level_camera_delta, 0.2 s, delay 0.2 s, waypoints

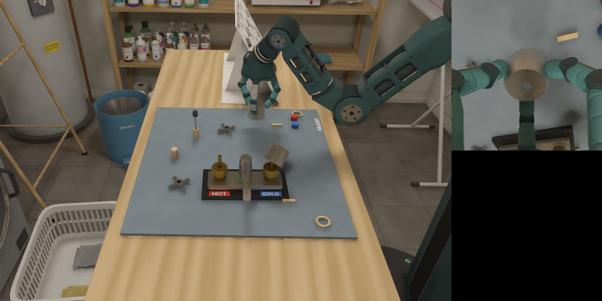R 94 589 1011, 0 100 1, 72 0 -70, 44, tips 0 -30 152, 26 15 152, -26 15 152. Base. Camera 680, 0 60 80, 100 -1 0

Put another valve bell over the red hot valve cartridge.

R470470410500478501486t500512496i485492494m515492494 B500500500
